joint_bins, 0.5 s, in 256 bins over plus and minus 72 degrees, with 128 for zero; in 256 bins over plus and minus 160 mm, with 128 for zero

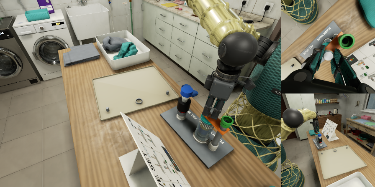R joints 136 33 57 105 -54 -79 124, 685 -104 193, 0 0 -100, 92 39 0, 29. Torso joints 456. Camera 1102 39 612, -43 -60 -67, -79 61 -3

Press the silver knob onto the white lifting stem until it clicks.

127 128 127 129 127 130 128 45 128
